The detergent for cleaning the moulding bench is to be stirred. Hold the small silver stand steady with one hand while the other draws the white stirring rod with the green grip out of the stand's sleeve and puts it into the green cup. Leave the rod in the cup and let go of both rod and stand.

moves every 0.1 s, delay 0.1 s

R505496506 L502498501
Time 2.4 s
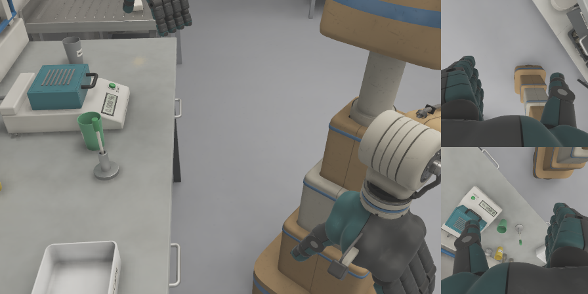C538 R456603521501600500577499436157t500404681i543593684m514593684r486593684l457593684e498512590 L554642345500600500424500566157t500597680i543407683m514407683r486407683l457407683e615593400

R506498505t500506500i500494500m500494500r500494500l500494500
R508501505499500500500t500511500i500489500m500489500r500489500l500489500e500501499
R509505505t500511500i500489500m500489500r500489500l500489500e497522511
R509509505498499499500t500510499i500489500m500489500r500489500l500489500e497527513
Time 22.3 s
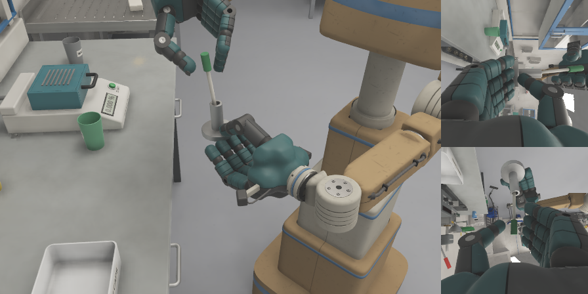C538 R495590433536562430593485534036t500467680i543529683m514529683r486529683l457529683e493598543 L507631421434508575493400504006t500520679i543489683m514489683r486489683l457489683e615614424

Rt500504500i500496500m500496500r500496500l500496500
Ri500496500m500496500r500496500l500496500
R502498501t500504500i500496500m500496500r500496500l500496500
Ri500496500m500496500r500496500l500496500
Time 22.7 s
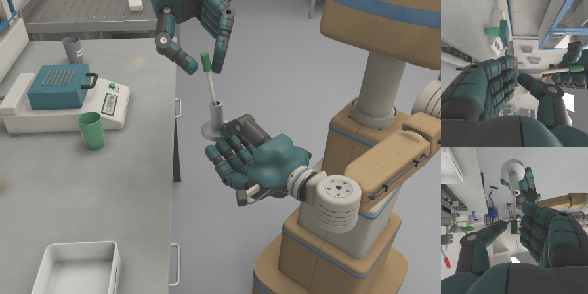C538 R495590433536562430593485535029t500470680i543525683m514525683r486525683l457525683e493598543 L507631421434508575493400504006t500520679i543489683m514489683r486489683l457489683e615614424

Rt500503500i500496500m500496500r500496500l500496500
Rt500503500i500496500m500496500r500496500l500496500
Rt500503500i500496500m500496500r500496500l500496500
Rt500503500i500496500m500496500r500496500l500496500
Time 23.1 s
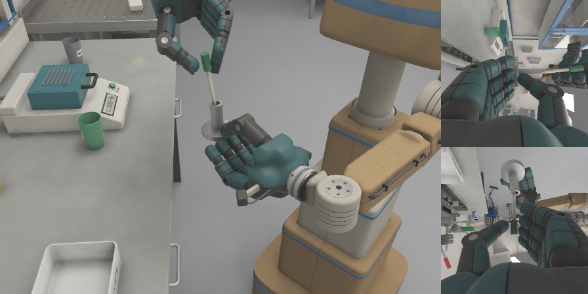C538 R495590433536562430593485534021t500473680i543520683m514520683r486520683l457520683e493598543 L507631421434508575493400504006t500520679i543489683m514489683r486489683l457489683e615614424

Rt500503500i500496500m500496500r500496500l500496500
Rt500503500i500496500m500496500r500496500l500496500
Rt500503500i500496500m500496500r500496500l500496500
Rt500503500i500496500m500496500r500496500l500496500
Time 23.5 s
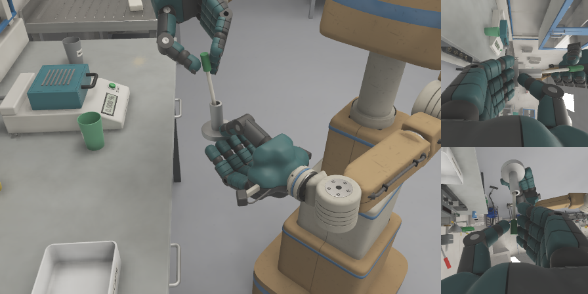C538 R495590433536562430593485535013t500476679i543515683m514515683r486515683l457515683e493598543 L507631421434508575493400504006t500520679i543489683m514489683r486489683l457489683e615614424

Rt500503501i500496500m500496500r500496500l500496500
Rt500498501i500496500m500496500r500501500l500496500
Ri500495500m500495500l500495500
Ri500495500m500495500l500495500
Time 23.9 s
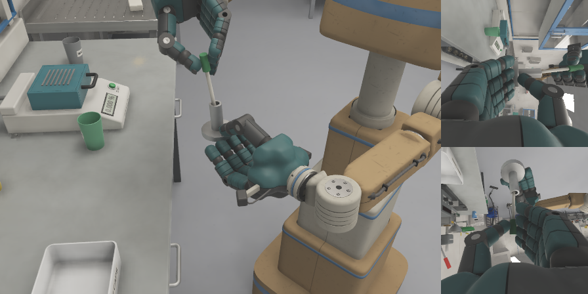C538 R495590433536562430593485535011t500476680i543513684m514513684r486513684l457513684e493598543 L507631421434508575493400504006t500520679i543489683m514489683r486489683l457489683e615614424

Ri500495500m500495500l500495500
Rt500506498i500498499m500498499r500499499l500498499
Rt500516494i500495497m500495497r500495497l500495497
Rt500525490i500491496m500491496r500492496l500491496
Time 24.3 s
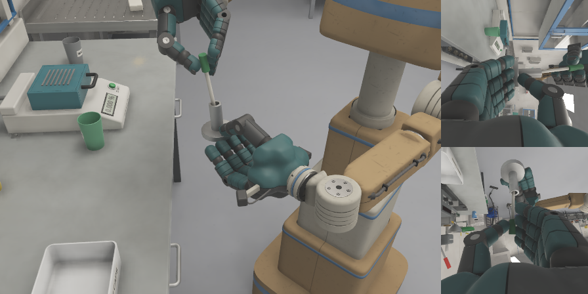C538 R495590433536562430593485535008t500477680i543511683m514511683r486511683l457511683e493598543 L507631421434508575493400504006t500520679i543489683m514489683r486489683l457489683e615614424

Rt500525489i500490496m500490496r500490496l500490496
Rr500490496
hold
Rt500522490r500489495
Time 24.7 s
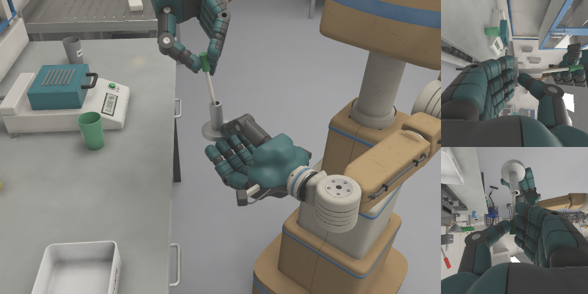C538 R495590433536562430593486534006t500480679i543511683m514511683r486511683l457511683e493598543 L507631421434508575493400504006t500520679i543489683m514489683r486489683l457489683e615614424

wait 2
R502492501
R501485501
R501479501
R501476501500501500500
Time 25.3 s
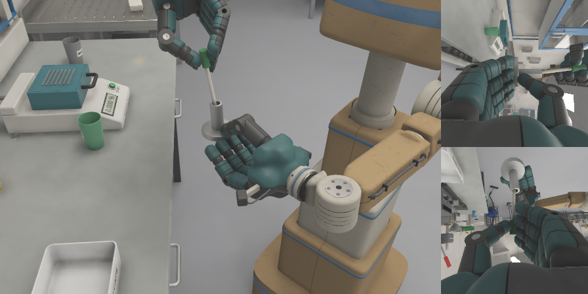C538 R495586433536562430593486534006t500480679i543511683m514511683r486511683l457511683e491594542 L507631421434508575493400504006t500520679i543489683m514489683r486489683l457489683e615614424

R501473501
R500473501
R495471502500501499500
R486473503501503498500 Lt500478491m500512495r500512495
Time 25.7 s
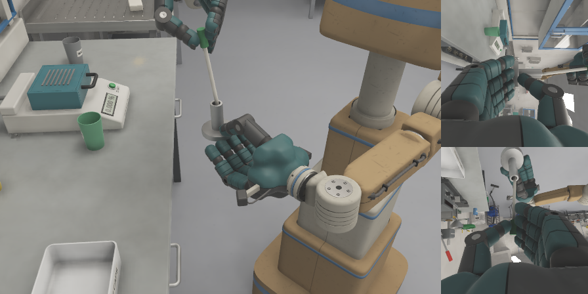C538 R494575434535562430593486533006t500480679i543511683m514511683r486511683l457511683e486586541 L507631421434507575494400504006t500520679i543489683m514489683r486489683l457489683e615614424

R469491506502506496500
R454513508502510495500
R447524512502512495500
R446526517503513495500
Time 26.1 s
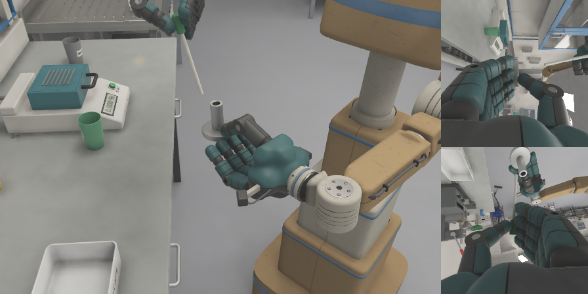C538 R478575436531563428595479523006t500480679i543511683m514511683r486511683l457511683e484581546 L507631421434508575493400504006t500520679i543489683m514489683r486489683l457489683e615614424

R448526520503513496500
R451527523503513497500
R453527526503513498500
R453527529503513498500
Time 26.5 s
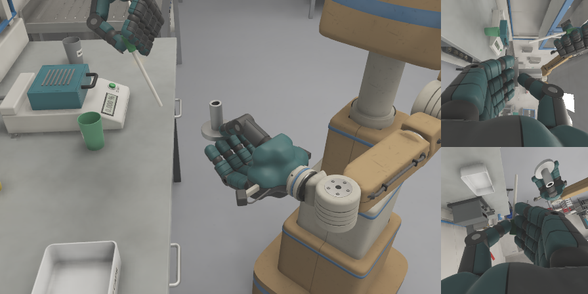C538 R454587444522564427596471504006t500480679i543511683m514511683r486511683l457511683e484580554 L507631421434508575493400504006t500520679i543489683m514489683r486489683l457489683e615614424

R454527533504513498500
R457527536504512499500
R460526538504512500500
R461525541504512500500
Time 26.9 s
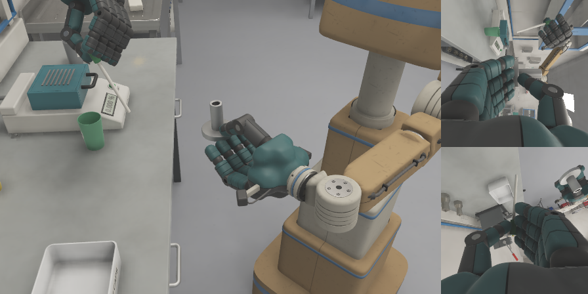C538 R432599457511567427594468485006t500480679i543511683m514511683r486511683l457511683e485578560 L507631421434508575493400504006t500520679i543489683m514489683r486489683l457489683e615614424

R464523543504512500500
R465524545505512500500t500521491m500489495r500488495
R467523547505512500500
R470521548505512501500
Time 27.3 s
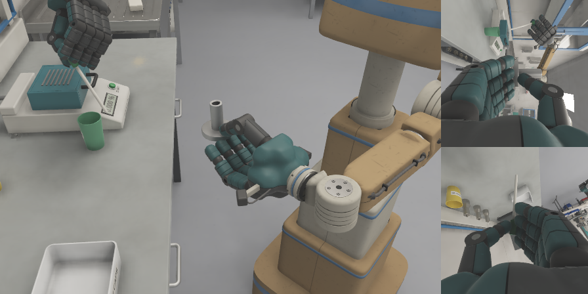C538 R414611475500572430589468467006t500479679i543511683m514511683r486511683l457511683e485576566 L507631422434508575493400504006t500520679i543489683m514489683r486489683l457489683e616614424

R474519549505511501500
R479516545505510501500
R486517534504508501500
R492518523503505501500
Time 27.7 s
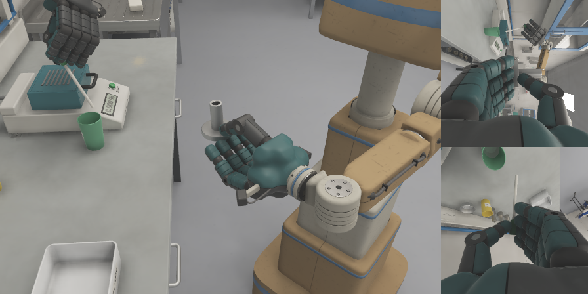C538 R401620495489576436583471452006t500479679i543511683m514511683r486511683l457511683e486574570 L507631422434508575493400504006t500520679i543489683m514489683r486489683l457489683e616614424

R497516512502503501500
R501512504
R503506501
R503500500
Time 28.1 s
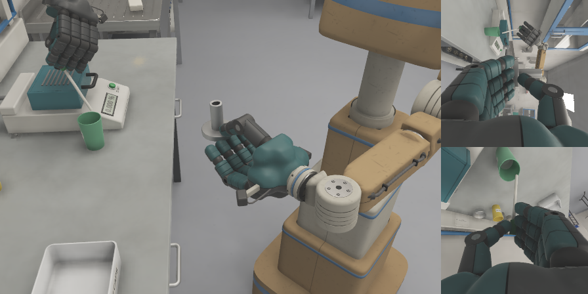C538 R398627499487577438582473449006t500479679i543511683m514511683r486511683l457511683e487576570 L507631421434508575493400504006t500520679i543489683m514489683r486489683l457489683e615613424

hold
hold
R503502500
R503509501500500501500
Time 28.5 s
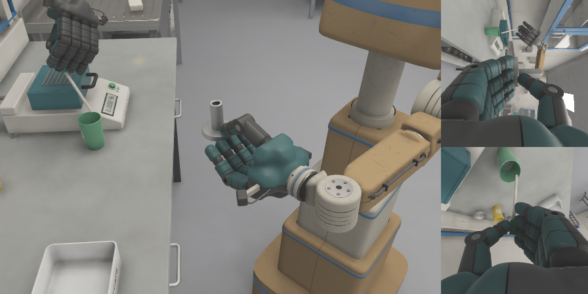C538 R398628499486577438582473449006t500479679i543511683m514511683r486511683l457511683e487577570 L507631421434508575493400504006t500520679i543489683m514489683r486489683l457489683e615614424

R502517501
R502523501500500502500
R503527500
R504529501500500502500
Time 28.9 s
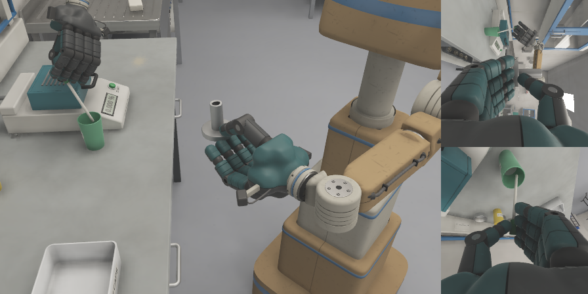C538 R398639499485577438582474449006t500479679i543511683m514511683r486511683l457511683e488581567 L507631421434508575493400504006t500520679i543489683m514489683r486489683l457489683e615614424

R503529501500500502500
R503527501500500502500
R503520500
R504516501
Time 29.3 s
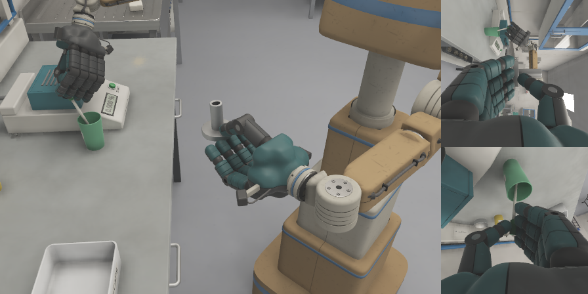C538 R398652499484576437583476450006t500479679i543511683m514511683r486511683l457511683e489586563 L507631421434508575493400504006t500520679i543489683m514489683r486489683l457489683e616614424

R503510501501501501500
R503507501t500515494i500493497m500491496r500491496l500493497
R503503501500500501500t500505498i500498499m500497499r500497499l500498499
Rt500499500i500501500m500501500r500501500l500501500
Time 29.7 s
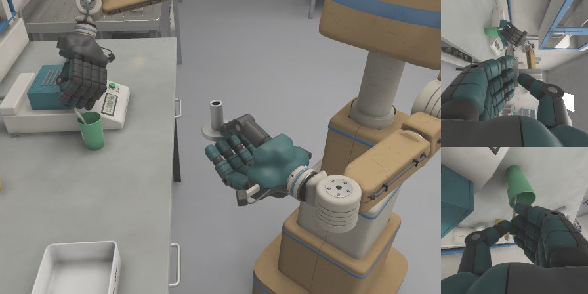C538 R398656500483576437583476449006t500479679i543511683m514511683r486511683l457511683e490588561 L507631421434508575493400504006t500520679i543489683m514489683r486489683l457489683e616614424

Rt500499500i500502500m500502500r500502500l500502500
Rt500499500i500502500m500502500r500502500l500502500
Rt500498500i500502500m500502500r500502500l500502500
Rt500494500i500507500m500507500r500507500l500507500
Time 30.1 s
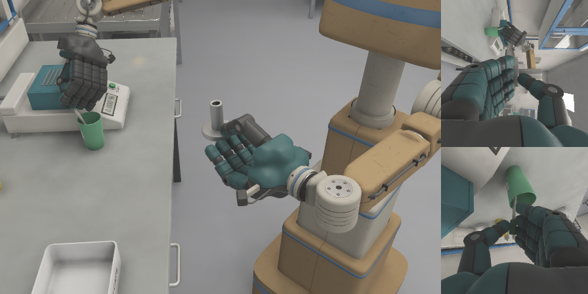C538 R398656500483576437583477449011t500476679i543513683m514513683r486513683l457513683e490588561 L507631421434508575493400504006t500520679i543489683m514489683r486489683l457489683e615614424

Rt500489500i500513500m500513500r500511499l500513500
Rt500490501r500513500
Rt500495501r500508500
Rt500500501
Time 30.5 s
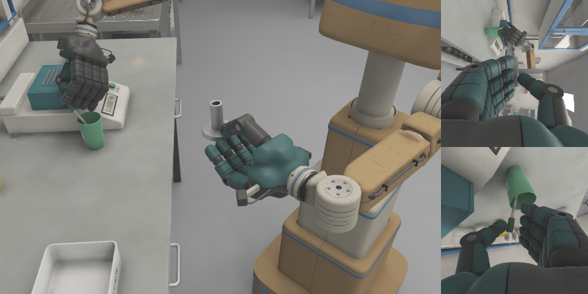C538 R398656500483576437583477449032t500468680i543525683m514525683r486525683l457525683e490588561 L507631421434508575493400504006t500520679i543489683m514489683r486489683l457489683e615614424

Rt500503500
Rt500503500
hold
Rt500501500
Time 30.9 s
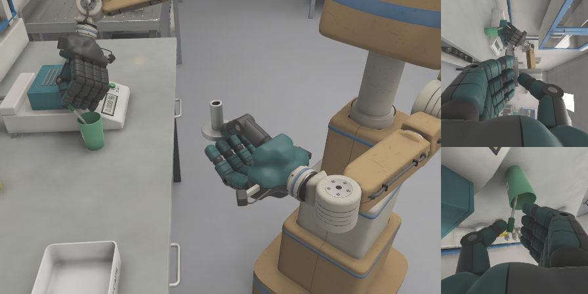C538 R398656500483576437583477449031t500470680i543526683m514526683r486526683l457526683e490588561 L507631421434508575493400504006t500520679i543489683m514489683r486489683l457489683e615614424

hold
hold
R504496501
hold
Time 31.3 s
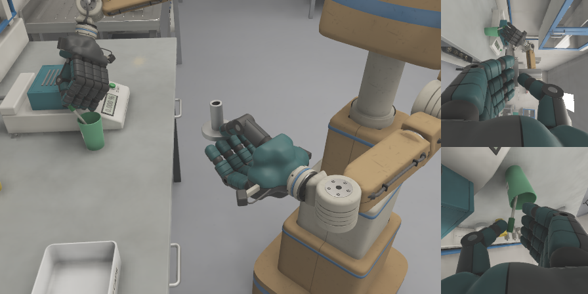C538 R398656500483576437583477449031t500470680i543526683m514526683r486526683l457526683e490588561 L507631421434508575493400504006t500520679i543489683m514489683r486489683l457489683e615614424

hold
hold
R503491500t500497500i500503500m500503500r500503500l500503500
R503484500t500492500i500508500m500508500r500508500l500508500
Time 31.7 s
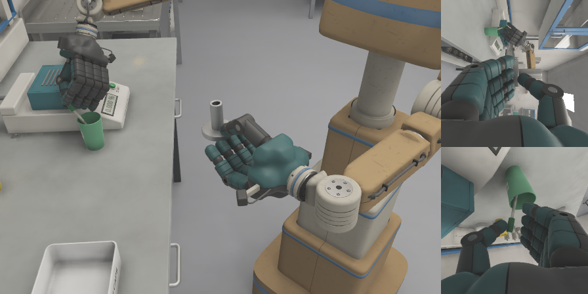C538 R398655500483576437583477449031t500470680i543527683m514527683r486527683l457527683e490588562 L507631421434508575493400504006t500520679i543489683m514489683r486489683l457489683e615614424

R503476501
R504469500
R506461495500499500500 Lt500479491m500513494r500513494
R511459487499496500500
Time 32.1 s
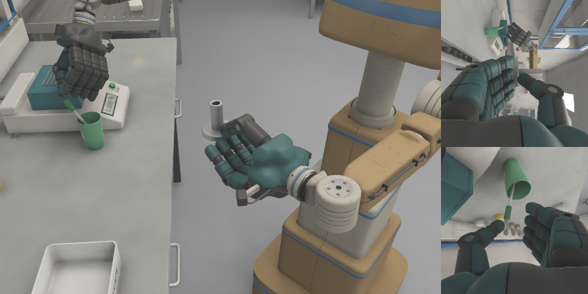C538 R399643499483576437583477450045t500463680i543534684m514534684r486534684l457534684e490584568 L507631422434508575493400504006t500520679i543489683m514489683r486489683l457489683e615613424

R522468470499491499500
R533481456498486498500
R540487450498484498500
R542485451498483499500
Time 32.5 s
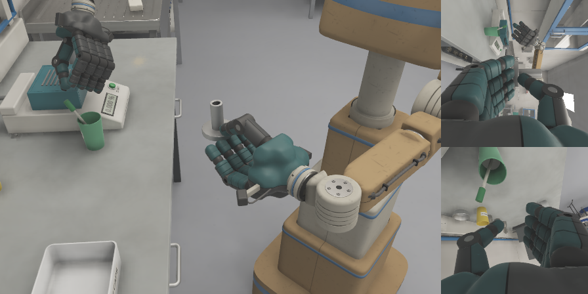C538 R413634482496575434590474466046t500462680i543534684m514534684r486534684l457534684e489585566 L507631421434508575493400504006t500520679i543489683m514489683r486489683l457489683e615613424

R544483454498482500500
R546482457499482500500
R548480459499482500500
R549478461499482501500
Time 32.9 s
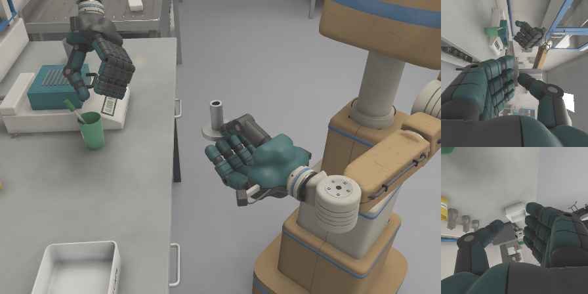C538 R433627464513575435596475491046t500462680i543534684m514534684r486534684l457534684e490589559 L507631421434508575493400504006t500520679i543489683m514489683r486489683l457489683e615614424

R551477464499481502500
R553476467499481503500
R554475470499480504500
R555473473500480504500
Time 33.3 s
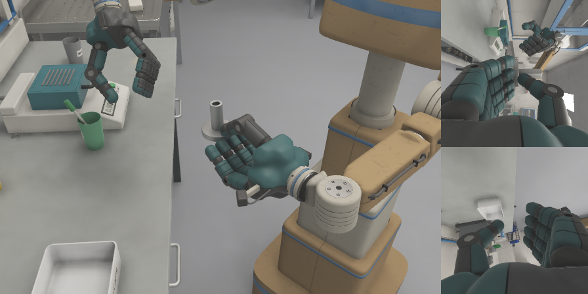C538 R456617450527575440596480518046t500462680i543534684m514534684r486534684l457534684e490592551 L507631421434508575493400504006t500520679i543489683m514489683r486489683l457489683e615614424

R556471476500479506500
R557471480500479507500
R555471485500480508500
R551474489500482509500
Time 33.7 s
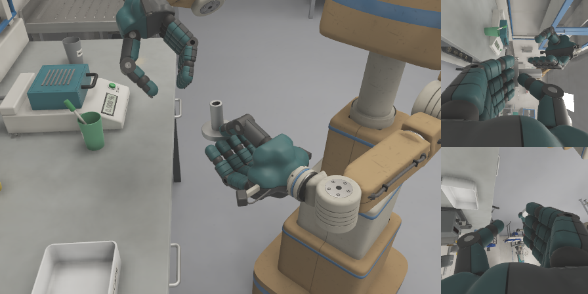C538 R481606443534579449588491546046t500462680i543534684m514534684r486534684l457534684e492596539 L507631421434507575493400504006t500520679i543489683m514489683r486489683l457489683e615614424

R541486490500486508500
R532497489500490505500
R520506491500495502500
R511508493500498500500
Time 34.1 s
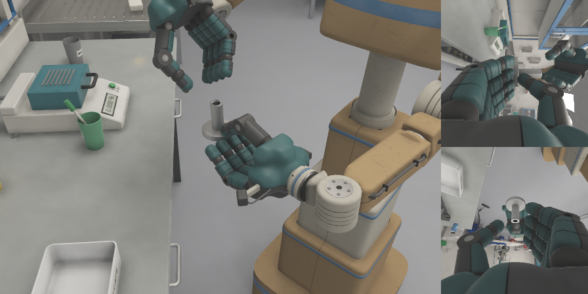C538 R494604439534582454581500559046t500462680i543534684m514534684r486534684l457534684e497601530 L507631421434508575493400504006t500520679i543489683m514489683r486489683l457489683e615614424

R505505497
hold
hold
hold
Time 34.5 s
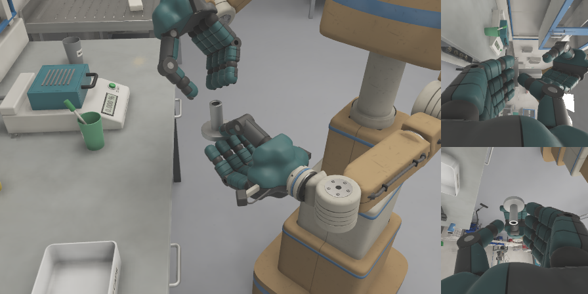C538 R495606438535582454581499559046t500462680i543534684m514534684r486534684l457534684e498602529 L507631421434508575493400504006t500520679i543489683m514489683r486489683l457489683e615614424

hold
hold
R502499500
hold
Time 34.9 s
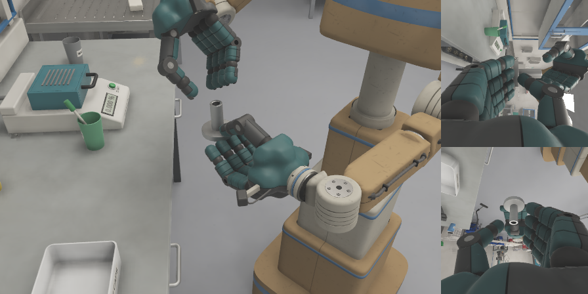C538 R495606438535582454581499559046t500462680i543534684m514534684r486534684l457534684e498602529 L507631421434508575493400504006t500520679i543489683m514489683r486489683l457489683e615614424

R501499500
hold
R502498500
hold
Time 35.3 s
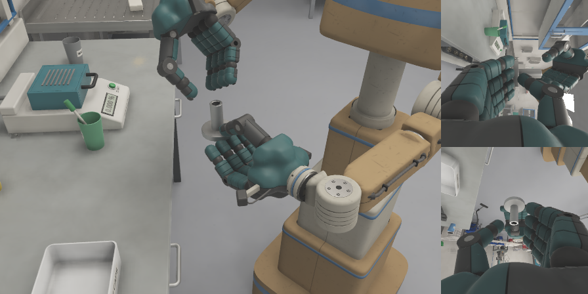C538 R495606438535582454581499559046t500462680i543534684m514534684r486534684l457534684e498602529 L507631421434508575493400504006t500520679i543489683m514489683r486489683l457489683e615614424

R503500499t500501500i500499500m500499500r500499500l500499500
R505504497t500505499i500498500m500498500r500498500l500498500
R507509494t500502500i500499500m500499500r500499500l500499500
R509514491t500501500
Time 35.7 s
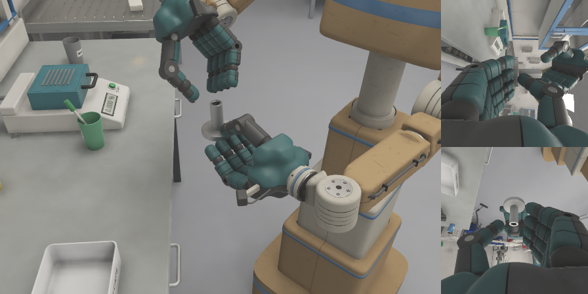C538 R496609436535582454581499559043t500464680i543533683m514533683r486533683l457533683e500604527 L507631421434508575493400504006t500520679i543489683m514489683r486489683l457489683e615614424

R510515490
R509513491
R508510493500500500500t500501500i500499500m500499500r500499500l500499500
R506508495t500507498i500497499m500497499r500497499l500497499
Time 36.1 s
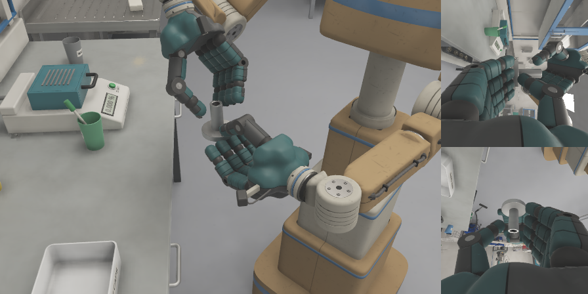C538 R499615432535582454580499559043t500464680i543533683m514533683r486533683l457533683e506609523 L507631421434508575493400504006t500520679i543489683m514489683r486489683l457489683e615614424

R504504497t500502500i500499500m500499500r500499500l500499500
R503500499t500509498i500496499m500496499r500496499l500496499
Rt500501500i500499500m500499500r500499500l500499500
Rt500506499i500497500m500497500r500497500l500497500
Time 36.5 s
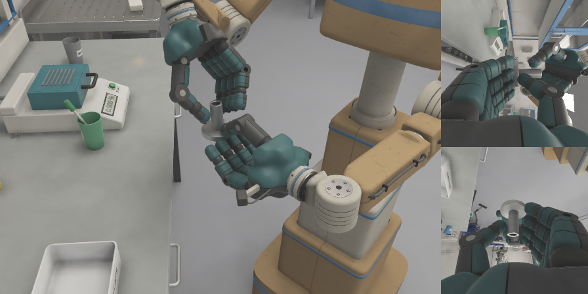C538 R500617431535582454580499559035t500470679i543530683m514530683r486530683l457530683e508610522 L507631421434508575493400504006t500520679i543489683m514489683r486489683l457489683e615614424

Rt500501502i500497501m500497501r500497501l500497501
Rt500502502i500496501m500496501r500496501l500496501
Rt500502501i500496500m500496500r500496500l500496500
Rt500504500i500495500m500495500r500495500l500495500
